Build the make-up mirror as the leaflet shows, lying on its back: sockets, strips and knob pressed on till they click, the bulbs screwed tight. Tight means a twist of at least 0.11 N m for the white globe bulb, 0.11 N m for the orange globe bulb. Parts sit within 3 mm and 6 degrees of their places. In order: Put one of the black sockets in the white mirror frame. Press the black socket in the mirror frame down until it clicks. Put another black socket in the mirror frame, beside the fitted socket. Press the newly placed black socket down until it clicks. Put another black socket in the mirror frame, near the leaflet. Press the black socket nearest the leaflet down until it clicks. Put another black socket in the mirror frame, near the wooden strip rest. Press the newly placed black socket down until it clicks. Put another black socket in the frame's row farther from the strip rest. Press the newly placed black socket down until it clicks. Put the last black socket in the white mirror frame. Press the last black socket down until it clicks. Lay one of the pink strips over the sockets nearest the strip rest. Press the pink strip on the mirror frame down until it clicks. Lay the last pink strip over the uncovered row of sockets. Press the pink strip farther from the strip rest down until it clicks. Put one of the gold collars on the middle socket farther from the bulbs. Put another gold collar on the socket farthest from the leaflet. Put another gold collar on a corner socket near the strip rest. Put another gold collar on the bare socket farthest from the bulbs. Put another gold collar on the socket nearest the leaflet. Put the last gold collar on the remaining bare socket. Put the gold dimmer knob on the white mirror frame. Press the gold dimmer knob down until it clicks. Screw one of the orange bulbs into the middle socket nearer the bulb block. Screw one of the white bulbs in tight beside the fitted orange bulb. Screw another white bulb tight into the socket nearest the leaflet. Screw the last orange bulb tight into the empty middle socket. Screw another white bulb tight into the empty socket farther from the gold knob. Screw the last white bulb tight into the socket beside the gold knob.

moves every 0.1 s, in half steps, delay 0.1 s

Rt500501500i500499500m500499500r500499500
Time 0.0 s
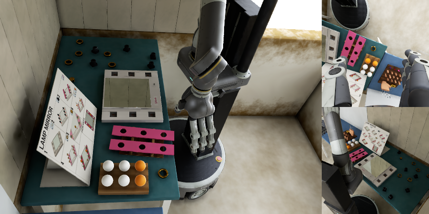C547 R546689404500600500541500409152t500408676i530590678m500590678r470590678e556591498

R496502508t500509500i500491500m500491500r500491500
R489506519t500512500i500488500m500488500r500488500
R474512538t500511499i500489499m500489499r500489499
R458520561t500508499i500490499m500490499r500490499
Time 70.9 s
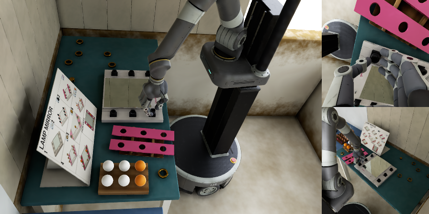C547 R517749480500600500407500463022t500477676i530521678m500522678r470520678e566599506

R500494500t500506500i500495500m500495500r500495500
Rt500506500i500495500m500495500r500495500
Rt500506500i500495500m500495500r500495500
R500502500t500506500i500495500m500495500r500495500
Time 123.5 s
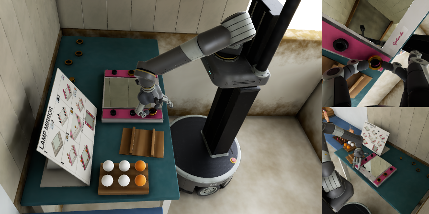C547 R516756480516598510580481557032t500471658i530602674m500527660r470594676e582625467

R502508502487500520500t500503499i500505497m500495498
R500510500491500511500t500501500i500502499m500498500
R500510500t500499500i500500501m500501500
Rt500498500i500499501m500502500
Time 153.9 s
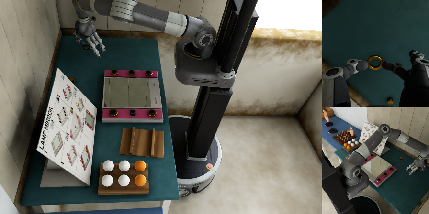C547 R418756596501600503589500455035t500469658i530600674m500528660r470609670e476651527

R555484409500474494500
R557484408502474495500
R555484409502472495500
R555486409500472494500
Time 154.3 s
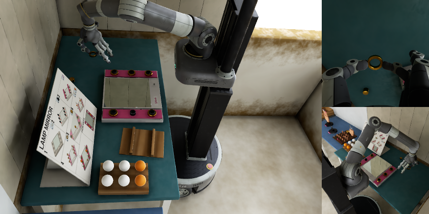C547 R431752576503600505597498474035t500469658i530600674m500528660r470609670e486639510

R556488411500472494500
R556492411502472493500
R557496408502474493500
R555498409500474494500
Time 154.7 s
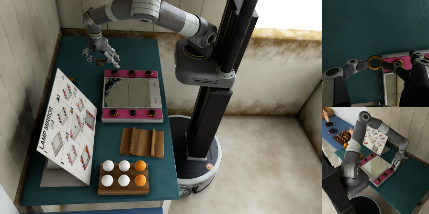C547 R443750556506600507600495495035t500469658i530600674m500528660r470609670e499630496

R556498411500474494500e563476451
R555498409500472494500e566478454
R555498409500472494500e566478460
R556498411500474494500
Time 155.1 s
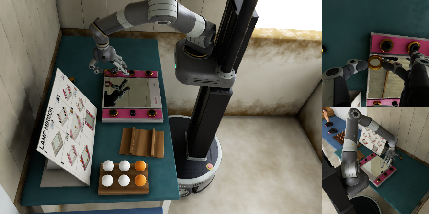C547 R456750536508599509598491517035t500469658i530600674m500528660r470609670e514624485

R554498411500474494500
R555498409500474494500
R555498409499474492500
R556498411497472493500
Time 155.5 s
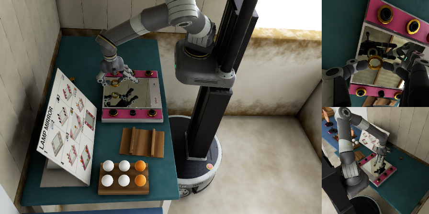C547 R468749515510599511592487536035t500469658i530600674m500528660r470609670e530619477

R556500411498472494500
R556498411500474494500
R556498411499474492500
R554500411497474493500
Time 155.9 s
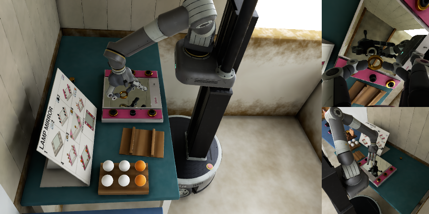C547 R481749495512598513582483555035t500469658i530600674m500528660r470609670e545616474

R550504417498476494500
R547510425498478494500
R527520453499486496500
R509526484
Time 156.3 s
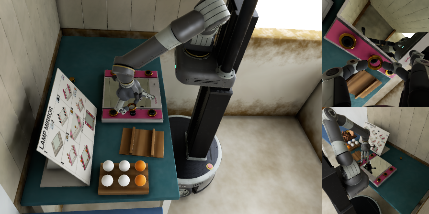C547 R492750478513598514570481569035t500469658i530600674m500528660r470609670e555616471

R500518500
hold
hold
hold
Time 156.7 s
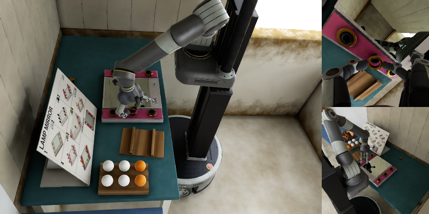C547 R492754477514598514569480569035t500469658i530600674m500528660r470609670e555618469

hold
R501504502
R501510502501500497500
R498510501
R498508501
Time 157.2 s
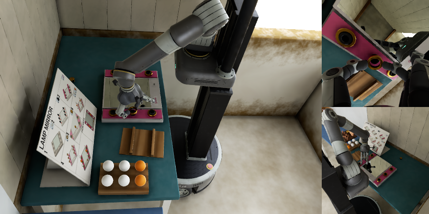C547 R493755477514598514569480569035t500469658i530600674m500528660r470609670e554619469

R503504503
R507502506499500503500
R504502505493500509500
R504502505486500514500t500503499m500496499r500499500
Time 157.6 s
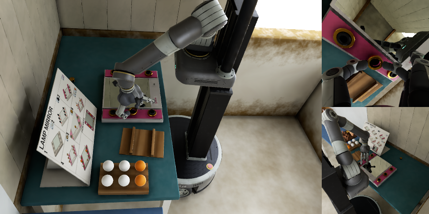C547 R493756478514598514569480569035t500469658i530600674m500527660r470609670e554619469

R503504503t500501500m500499500r500499500
R500508500t500499500m500501500r500501500
R499508498t500498500m500503500
Rt500495500i500503498m500506500r500503498
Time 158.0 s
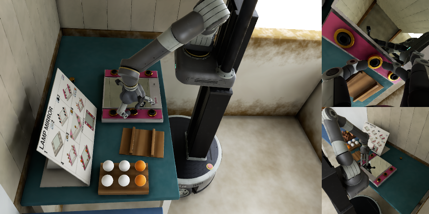C547 R493757478508599508570489570035t500469658i530600674m500527660r470607670e555616471

Rt500494500i500513492m500507500r500509494
Rt500496500i500515491r500512491
Ri500515490r500512491
Ri500510492r500506495
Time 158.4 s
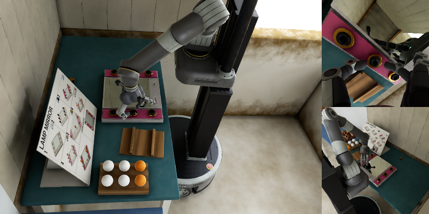C547 R493757478508599508570489570046t500464658i530611668m500534660r470616664e555616471

Ri500509492r500505496
Ri500505496r500504497
Rt500498503i500508493m500502504
R500492500t500498502i500505496
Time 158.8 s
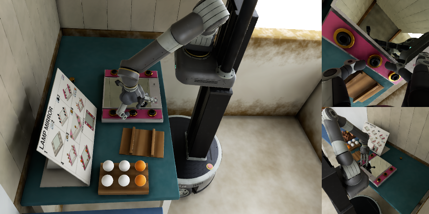C547 R493757478508599508570489570048t500463658i530619662m500535660r470623659e555616471

R498484501i500503497m500502503
R493474505i500501499
R488466509
R485474512t500499501
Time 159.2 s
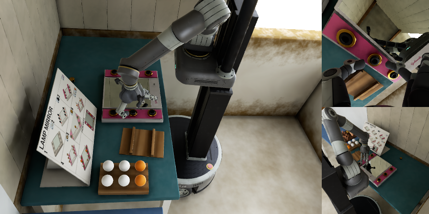C547 R492754478508599508570489570052t500462660i530624658m500537664r470624657e556614473

R486486509
hold
R498498501
hold
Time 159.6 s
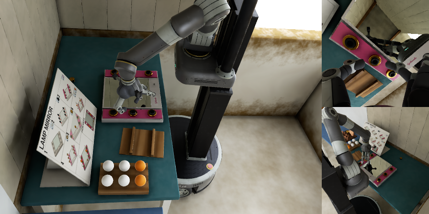C547 R490750480508599508570489570053t500461661i530625657m500537664r470624657e555612474

hold
hold
Rt500493507i500495504m500507506r500496504
Rt500479514i500485512m500524514r500485512
Rt500459516i500474518m500538515r500473518
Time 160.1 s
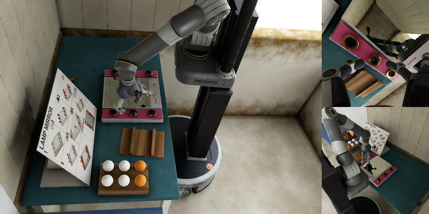C547 R490750480508599508570489570061t500457665i530622659m500541667r470623659e555612474

Rt500458509i500471517m500543508r500474516
Rm500526502r500479511
Rt500482497m500515498
Rr500494502
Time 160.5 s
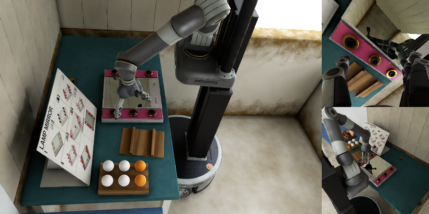C547 R490750480508599508570489570150t500413677i530593677m500586679r470594677e555613474

Rm500504499r500498500
R500498500t500502500i500495500m500496500r500495500
R500486500t500512500i500487500m500488500r500489500
R501472502m500488500r500488500
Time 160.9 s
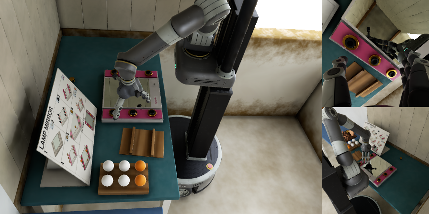C547 R490750480508599508570489570152t500410676i530588678m500587678r470587678e555612474

R501466502t500510499i500489499m500489499r500489499
R500468500t500507499i500489499m500489499r500490499
R500482500t500506500i500488500m500489500r500489500
R500494500t500506500i500488500m500488500r500488500
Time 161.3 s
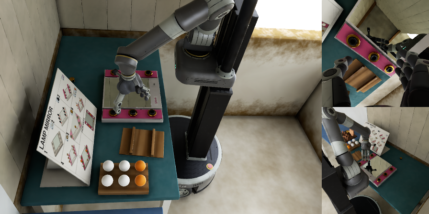C547 R490743480508599508570489570125t500423676i530571678m500571678r470572678e558609478

Rt500507500i500487500m500487500r500488500
Rt500508499i500488500m500488500r500488500
Rt500509499i500488500m500488500r500488500
Rt500509499i500487500m500488500r500488500
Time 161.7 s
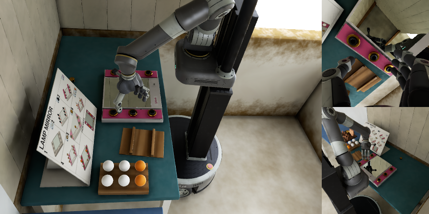C547 R490742480508599508570489570102t500431676i530557678m500556678r470558678e558608478

Rt500510500i500488500m500488500r500488500
Rt500511500i500488500m500488500r500488500
Rt500512500i500488500m500488500r500488500
Rt500511500i500488500m500488500r500488500 B500500496
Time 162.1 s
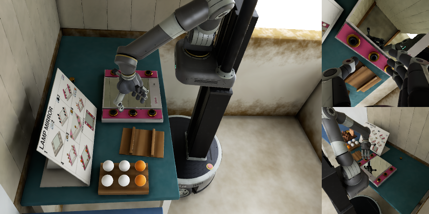C547 R490743480508599508570489570078t500442676i530543678m500542678r470543678e558608478

Rt500512500i500488500m500488500r500488500 B500500488
Rt500512500i500495500m500495500r500489500 B500500478
R499500503t500512500i500495500m500495500r500495500 B500500468
Rt500512500i500496500m500497500r500496500 B500500458
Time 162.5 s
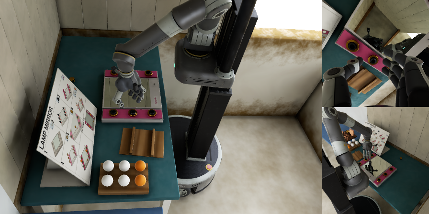C547 R487743484508599508574489567053t500455676i530531678m500531678r470530678e556608479

Rt500512500m500497500 B500500450
Rt500504500i500500501m500499500r500499500 B500500443
R499500503t500502500i500498500m500497500r500498500 B500500437
Rt500505500i500499500m500499500r500499500 B500500431
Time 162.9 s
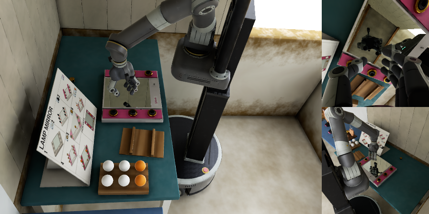C547 R479743501510599506583489554040t500465676i530528678m500528678r470528678e547608484

Rt500505500i500499500r500500501 B500500427
Rt500505500r500501500 B500500424
Rt500502500i500499500m500499500r500499500 B500500423
Rt500501500i500500499m500501500r500500499 B500500422
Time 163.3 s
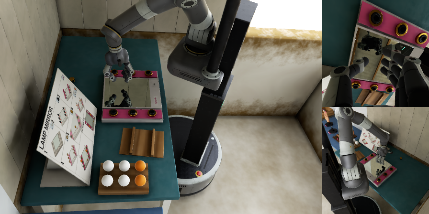C547 R472743526511599504594489533034t500469676i530527678m500527678r470527678e534608493

Ri500500499 B501500423
Ri500501500m500501500r500501500 B501500426
B500500429
B500500433
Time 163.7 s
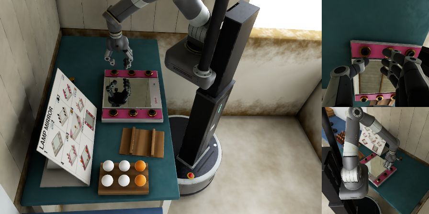C547 R471743553511599501599488511035t500470676i530527678m500528678r470527678e524608506

B500500439
B500500447
B500500455
R501500498 B500500464
